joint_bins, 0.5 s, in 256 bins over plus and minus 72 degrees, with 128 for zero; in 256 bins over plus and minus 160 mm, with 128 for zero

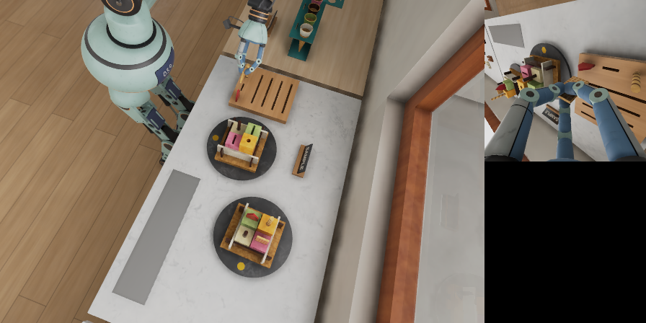R joints -18 20 119 -45 58 -10, 380 -20 976, -1 -60 -80, 48 70 -54, 2, tips 0 -8 146, 6 3 146, -11 5 147. Torso joints 281. Base. Camera 556 -676 1734, -8 40 -91, 94 34 7

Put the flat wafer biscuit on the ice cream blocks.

159 124 113 138 128 77 0 128 128 128 128 128 128 128 128 128 128 128 128 128
